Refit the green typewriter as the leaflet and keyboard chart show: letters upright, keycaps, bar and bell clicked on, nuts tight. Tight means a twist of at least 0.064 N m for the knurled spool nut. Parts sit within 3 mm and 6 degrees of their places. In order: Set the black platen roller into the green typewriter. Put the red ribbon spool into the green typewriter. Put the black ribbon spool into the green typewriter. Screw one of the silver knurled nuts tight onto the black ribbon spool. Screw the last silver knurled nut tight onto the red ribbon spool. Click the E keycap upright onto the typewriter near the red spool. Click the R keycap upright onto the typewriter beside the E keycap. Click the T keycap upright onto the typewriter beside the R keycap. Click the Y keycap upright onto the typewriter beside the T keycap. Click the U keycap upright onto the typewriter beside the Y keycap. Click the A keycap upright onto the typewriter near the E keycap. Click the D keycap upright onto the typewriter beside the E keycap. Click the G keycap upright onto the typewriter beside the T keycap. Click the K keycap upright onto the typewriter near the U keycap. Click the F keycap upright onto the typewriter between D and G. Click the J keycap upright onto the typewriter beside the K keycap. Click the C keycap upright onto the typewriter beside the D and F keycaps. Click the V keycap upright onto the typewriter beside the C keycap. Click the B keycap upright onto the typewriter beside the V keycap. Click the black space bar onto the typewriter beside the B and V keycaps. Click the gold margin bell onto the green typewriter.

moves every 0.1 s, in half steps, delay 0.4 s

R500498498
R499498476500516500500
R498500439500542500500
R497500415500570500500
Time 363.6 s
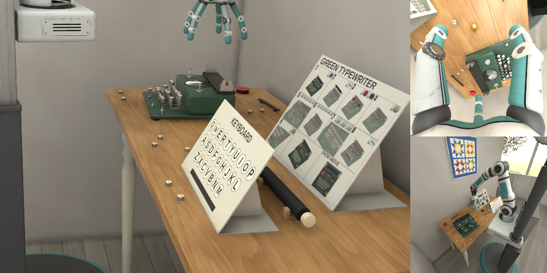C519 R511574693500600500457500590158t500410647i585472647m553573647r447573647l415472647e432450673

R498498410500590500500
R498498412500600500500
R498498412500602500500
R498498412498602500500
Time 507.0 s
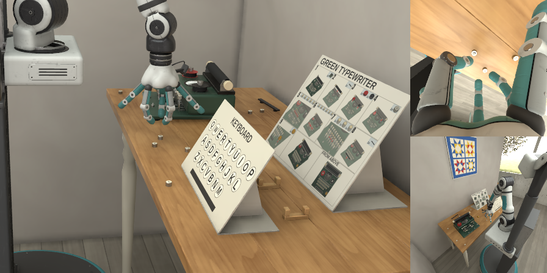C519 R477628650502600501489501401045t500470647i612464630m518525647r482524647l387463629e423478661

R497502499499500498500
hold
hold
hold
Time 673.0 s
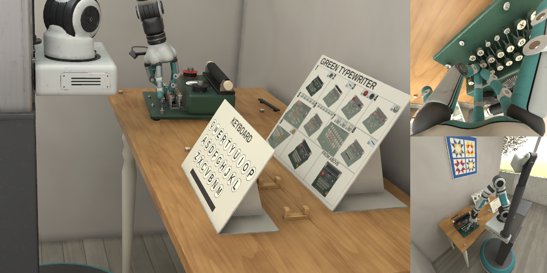C519 R478624722526597505595474519005t500490647i613463629m507508647r493508647l389464631e434477673

R499510498
R499512498
R498514496m498500500
R498514496501500502500
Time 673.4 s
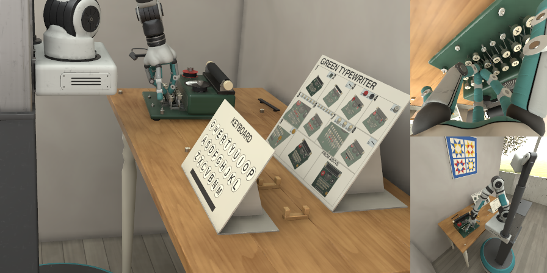C519 R478626725526597505595474519005t500490647i613463629m507508647r493508647l389464631e435479676

R498512496r502500500
R498504496m498499500r503500500
R499492494
R503486486
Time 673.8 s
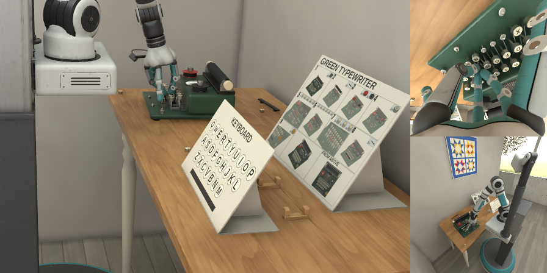C519 R478627725527596505594473519005t500490647i613463629m507508646r493508646l389464631e435479677

R503482477m499499500r502500500
R501486482r501500500
Rm499500499
hold
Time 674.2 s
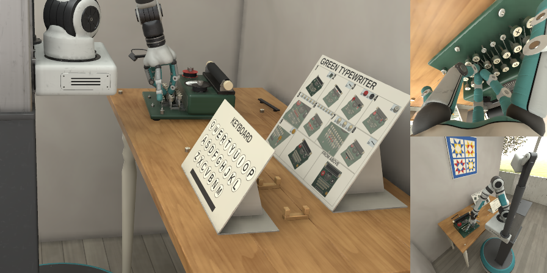C519 R478626725526596505595474519005t500490647i613463629m507509647r493508647l389464631e435479676

Rr501500499
R501494497t500499500m500500499r500501499
R506472489500502500500t500495500m502503500r498504500
R514450477501506502500t500492500m504506500r496506500
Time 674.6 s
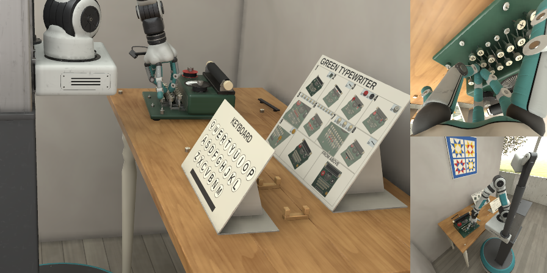C519 R478624722525597505595474519005t500490647i613463629m507508648r493508647l389464631e434477672

R534446446502514506500t500490500m505508500r495508500
R554456418504522509500t500489500m506510500r494509500
R568478399505528511500t500489500m507510500r493510500
R570496390505532511500t500490500m506509500r494509500
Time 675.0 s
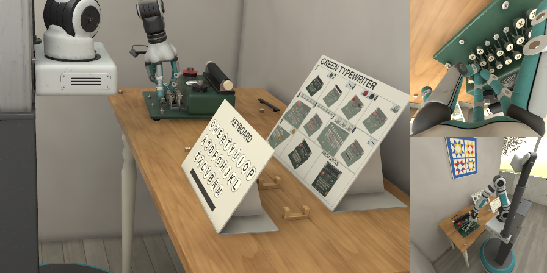C519 R479622721526597505595474518007t500489647i613463629m508509647r492509647l389464631e432476670

R563508382502534510500
R552510378502534510500
R536512371500534511500
R521512367500534511500
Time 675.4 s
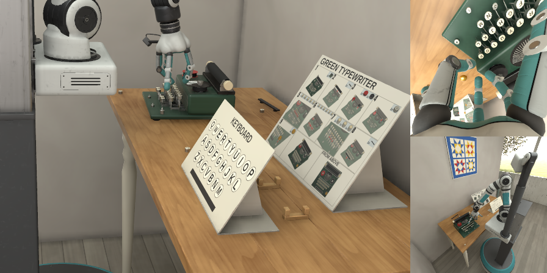C519 R489613706520598505598480503031t500476647i613463629m514519646r486519646l389464631e429474658

R504512366500534511500
R491514367498534510500
R484526372496536510500
R481542380496534510500
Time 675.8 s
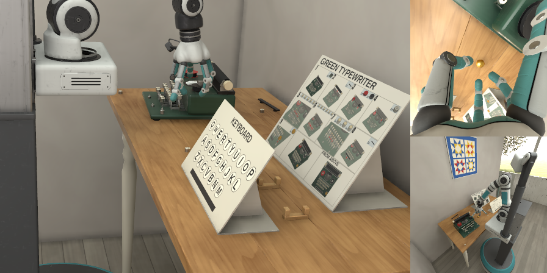C519 R500615684514599504597487481044t500470647i613463629m518524647r483524646l389464631e433474654

R483564405497528508500
R489578433496520506500
R492572462495512504500
R495556483497506503500
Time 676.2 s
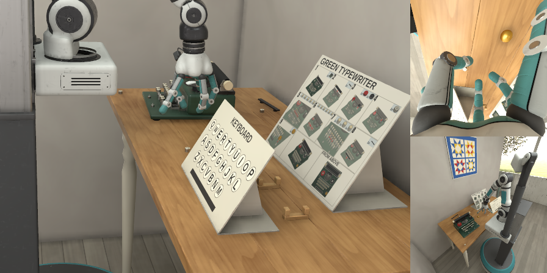C519 R500618655506600503590495457045t500469647i613463629m518525647r482525646l389464631e436474649

R496532495
hold
R498500501499500498500
hold
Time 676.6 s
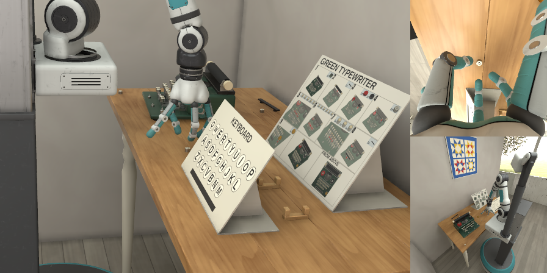C519 R497633637500600501581500441045t500469647i613463629m518525647r482525646l389464631e452479643

hold
R499500498
hold
R502506499500504500500t500504500m498497500r502497500
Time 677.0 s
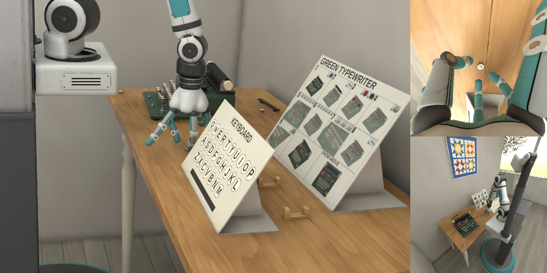C519 R497637636500600500580500440045t500469647i613463629m518525647r482525646l389464631e456481642

R505518502500510500500t500507500m496494500r504494500
R506524504500512500500t500510500m494492500r506492500
R503518503t500511500m494491500r506491500
R500508500t500511500m493490500r507491500
Rt500505500m498496500r502497500
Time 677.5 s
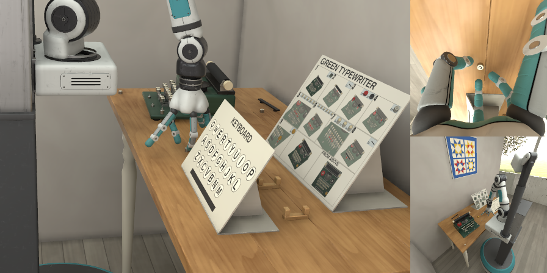C519 R497638636500600500579500438042t500471647i613463629m517524647r483523647l389464631e457482642

Rt500505498i497501503m497496498r503496498l501500500
Rt500505498i494502505m497496498r503496498l503501503
Ri494502505l504501503
Ri494502505l503501502
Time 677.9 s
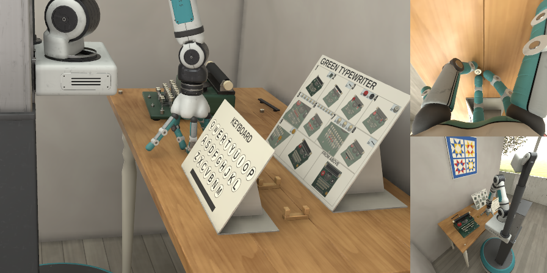C519 R498641637500600500576500435017t500484647i613463629m510514647r490514647l389464631e461484642

Rt500503498i494502505l502501502
Ri494502505l505502504
Ri494502504l505502504
R498488501l502501502
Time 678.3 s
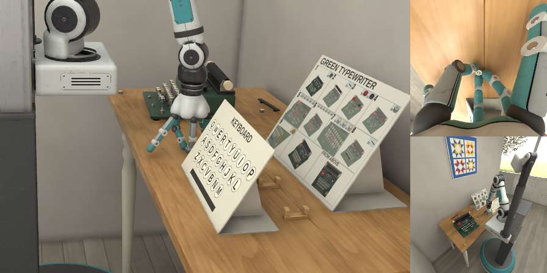C519 R498642637500600500576500435012t500487646i608465634m509511646r491512646l393465635e462484642

R498462501l501500501
R499432509i498500501
R499408524l499499499
R499404548
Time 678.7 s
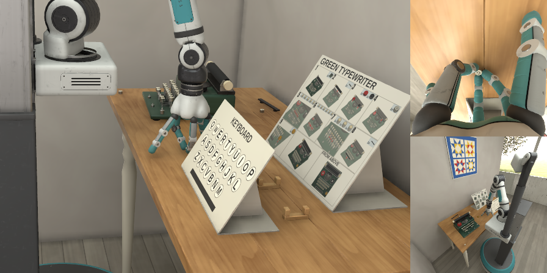C519 R498641637500600500576500435012t500487646i601468639m508511646r491512646l398467638e462484642

R501414574
R504434596501490497500
R504458611503476492500
R500476617503466488500
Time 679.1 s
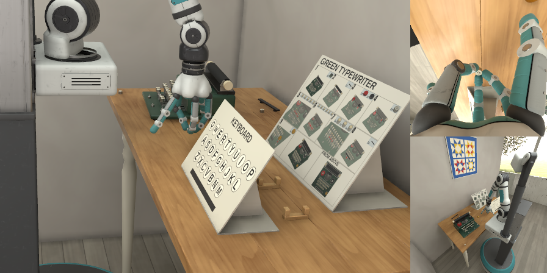C519 R498626641500600500576499435012t500487646i599468640m509511646r491512646l397467638e448477645

R497488621502458484500
R491492621500454480500
R485494622500454480500
R475494619498454481500
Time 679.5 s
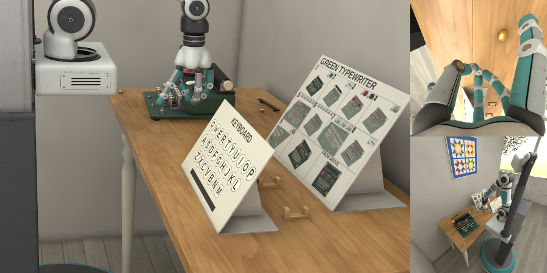C519 R499614662505600500583496444012t500487646i598468640m509511646r491512646l398466638e432473650

R465496617498454479500
R454496615496454480500
R446496612494456481500
R440496608495460483500
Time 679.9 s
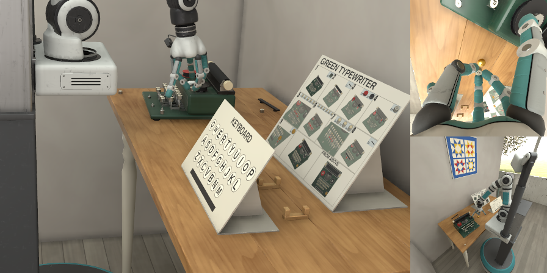C519 R497612688518598502595483474012t500487646i598468640m509511646r491512646l398466638e428473653

R434500606496470486500
R432512601497482493500
R435528597
R444548583502496499500
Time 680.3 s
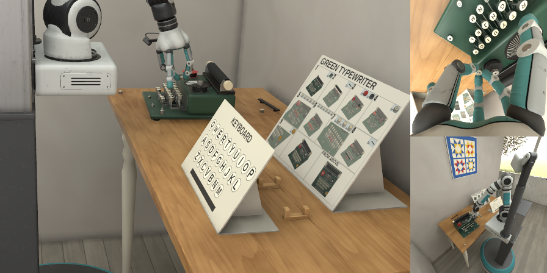C519 R487610713532595505595468507012t500487646i598468640m509511646r491512646l398466638e427473657

R460568559
R475570533
R488560514501500502500
R497540503
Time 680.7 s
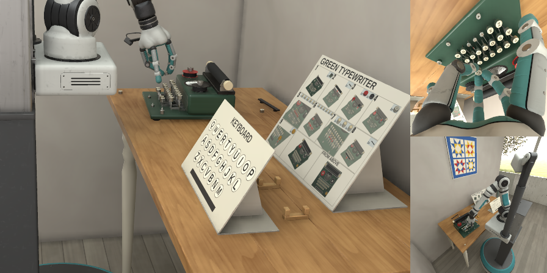C519 R474614735536593506591463518012t500487646i598468640m509511646r491512646l398466638e427475669

R499518498
hold
Rt500502499m497498498r502497498
hold
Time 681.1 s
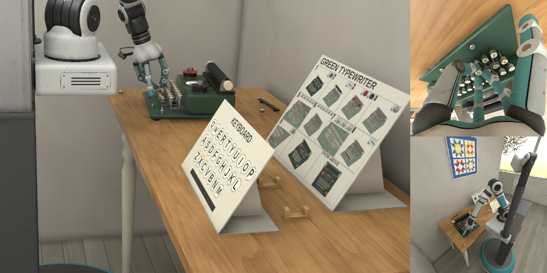C519 R469628742536593506591463518012t500487646i598468640m509511646r491512646l398466638e430482686

R499502498503502501500
R497504499504508500500
R499506498504510500500
R499506498
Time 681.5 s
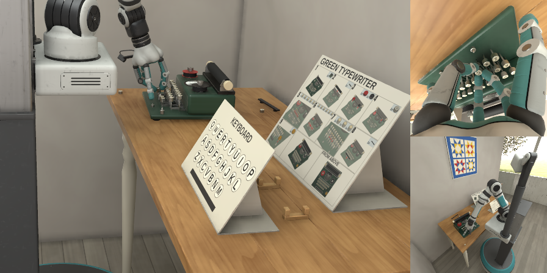C519 R469629741536593507591463518012t500487646i598468640m508511646r491512646l398466638e431483688

R499508498
R499508498
hold
R499502498m499499499
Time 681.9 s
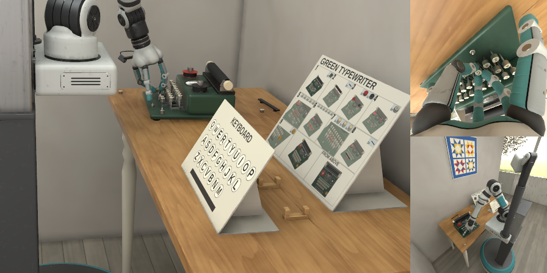C519 R469630742536593507592463512011t500487646i598468640m508511646r491511646l398466638e431483688

hold
hold
Rt500502499m499499500r502498499
R499500498500502500500t500501500m500499500r501499500l499500500
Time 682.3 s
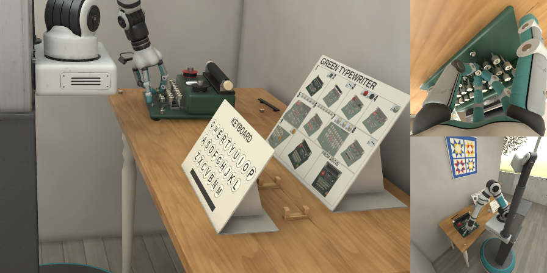C519 R469631742536593508592463512011t500487646i598468640m508511645r491511646l398466638e431484690

Rt500499500m500501500r500501500
R499502498498498501500m500501500
Rt500499500m501501500r499501500l500500501
R501500497t500498500m501502500l502500501
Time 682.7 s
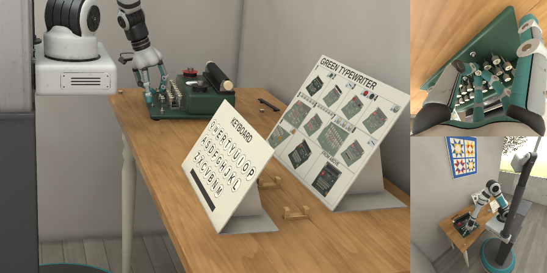C519 R469631742536593507592463512012t500486646i598468640m508511645r491511646l398466638e431484690

R501500497500498500500t500498500m502502500r499501500l501500501
Rm502503501r499502500
Rl497499498
Rm502503501r499502500
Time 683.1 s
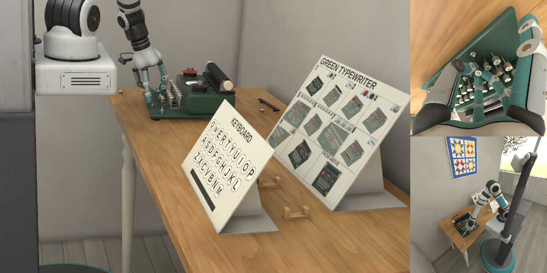C519 R469632742536593507592463513014t500485646i598468640m508511645r491513646l397466638e431484690

Ri506498496m503505503r499502501l496499497
R497486497t500503500i515496489m503504502r501499501l489497490
R494464496t500504500r502498501
R497466488497498508500i509497493m501502501
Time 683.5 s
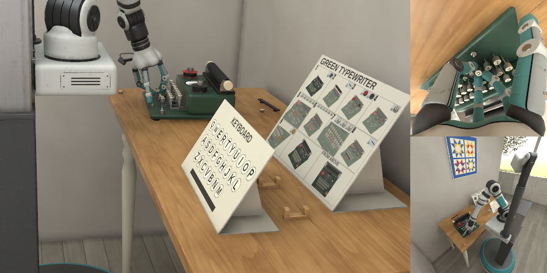C519 R469632742536593507592463514016t500484646i598468640m509512645r490513646l399467639e431484690

R504486479493494520500t500504500r503496500
R507498482493492520500t500502500
R505500491t500502498i499500500m498497498r502497498l497499497
Rt500500501i501500499m499499500r501499500l495499496
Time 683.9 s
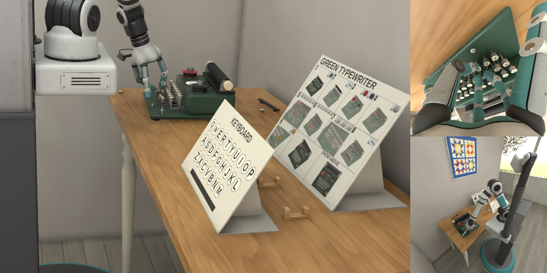C519 R468628741536593507592463514017t500486646i610465632m511515646r490513647l393465634e430482687

Rt500501501m497496500r501499500
hold
Rm497496500r501499500l497499497
R499500498500498500500i503499497m497496500
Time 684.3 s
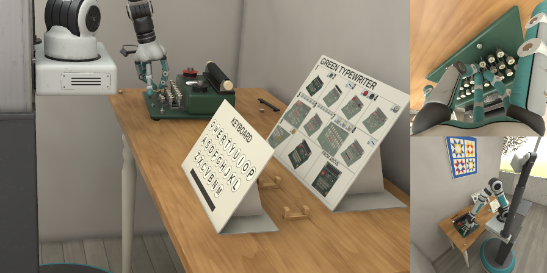C519 R469627738526597505595474519010t500490645i610464632m511515646r493509646l392465633e432481683

R488504503500480500500t500502499m499499499r501499499
R481508506500464500500t500499500i504499497m498497500r501500500
R487510505500472500500t500499500
R497510503i502499498
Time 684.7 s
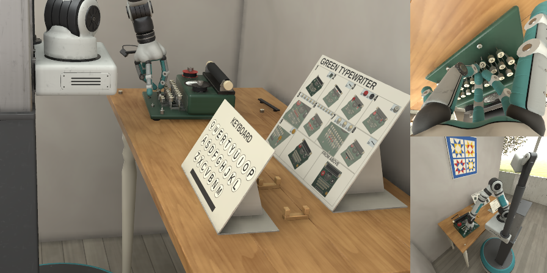C519 R469627738526597505595474519007t500490647i610464632m508511647r494508647l389464631e432481683

R503506503
R507502501r501500500
R507500501
R507500501m498500499
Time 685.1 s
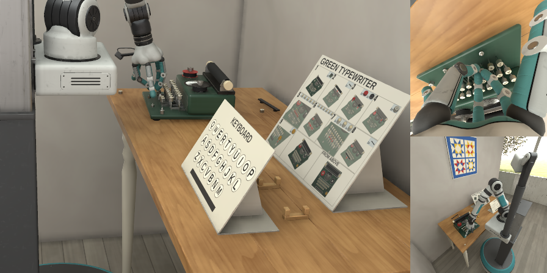C519 R466629740524597509590474536006t500490647i613464629m508510648r494508647l389464631e432481684

R507502501
R506502499r501503501
R506496498m498502500r502504501
R503492497501504502500m498503501r502505501
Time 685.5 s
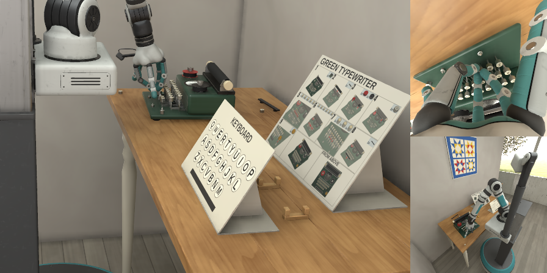C519 R467629740524597509590474536004t500490647i613463629m507507647r493506646l389464631e433482685

R504486490503520501500m499501500r501502500
R503484481502536499500r501500500
R500490485500528500500
R499496494
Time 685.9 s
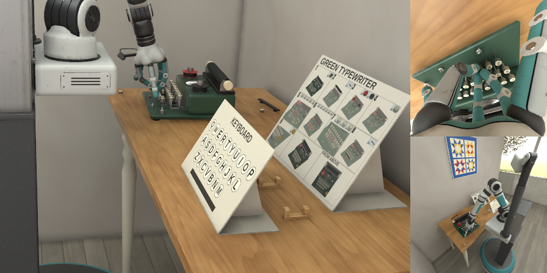C519 R468629741524597509590474536004t500490647i613463629m507507646r493507646l389464631e433482685

hold
hold
R499504507
R496510515
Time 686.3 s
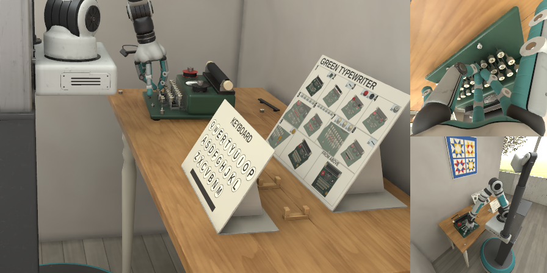C519 R469627738525597505595474519006t500490647i613463629m507509647r493508647l389464631e432481683

R495512513
R499508507
R500508500
R499508498
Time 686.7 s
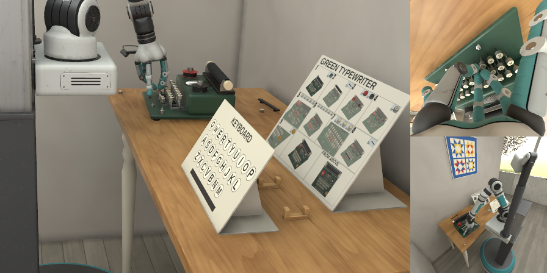C519 R469628740525597505595474519006t500490647i613463629m507509647r493508647l389464631e433481684

R499512498m499499500
R499514498
R499514498m498500500r502501500
hold
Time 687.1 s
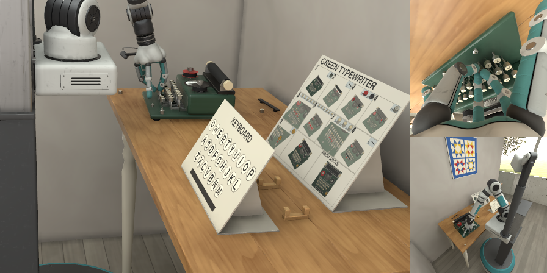C519 R468629741525597505595474519005t500490647i613463629m507509647r493508647l389464631e433483687

R499504498r503501500
R499494494r504501500
R503486486m499499500
R503480477r502500500
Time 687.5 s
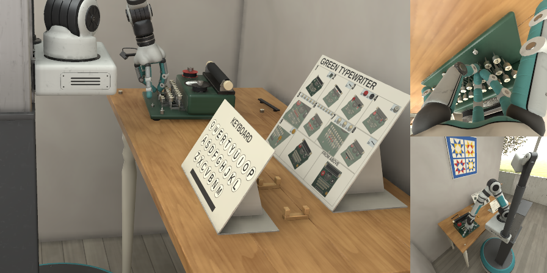C519 R468630741526596505595473518005t500490647i613463629m506508646r492508647l389464631e433483687

R503486481m499499499
Rr501500499
hold
hold
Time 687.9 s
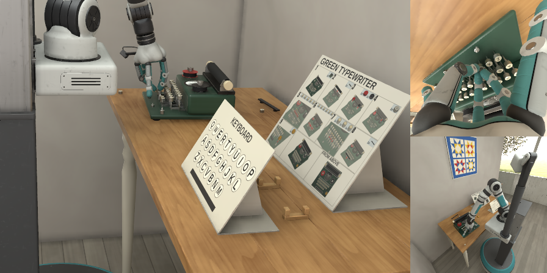C519 R469628740525597505595474519006t500490647i613463629m507509647r494509647l389464631e433482685

R501472497t500498500m500501500r500502500
R508442499t500495500m502504500r498504500
R528416499t500492500m504507500r496507500
R551404498t500490500m505509500r494509500
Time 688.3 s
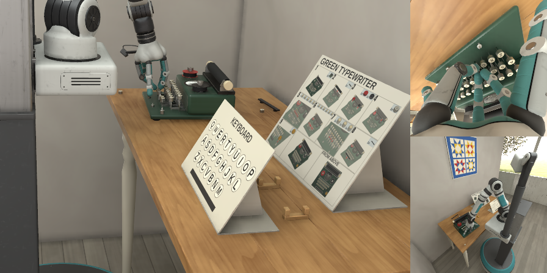C519 R469627738525597505595474519005t500490647i613463629m507508647r493508647l389464631e432481683

R578410499498494501500t500489500m506509500r493509500
R597428502494484501500t500493500
R597452502490468502500m503504500
R588470502486452504500
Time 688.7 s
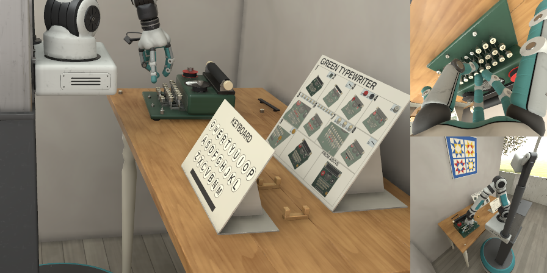C519 R473614738525597506595474519016t500483646i613463629m509513647r491513646l389464631e430477675

R585478501484444504500
R586482502485438506500
R590488501487434505500
R591490500487432505500
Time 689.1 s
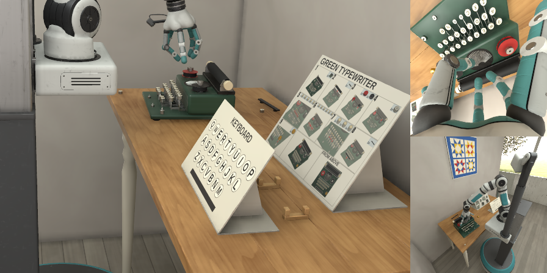C519 R493600739522597505590478536034t500475646i613463629m514520647r485520646l389464631e432476669

R596490500488430507500
R600492501489428509500
R603502502491424508500
R605514501492420508500
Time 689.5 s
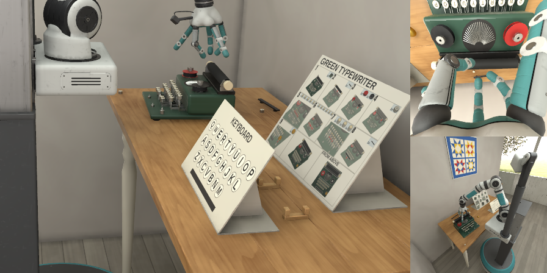C519 R512597740515599503565487575035t500475646i613463629m515521647r485520646l389464631e442480674

R603534502495420509500
R598558501495424509500
R585584501496440506500
R561604500499470503500
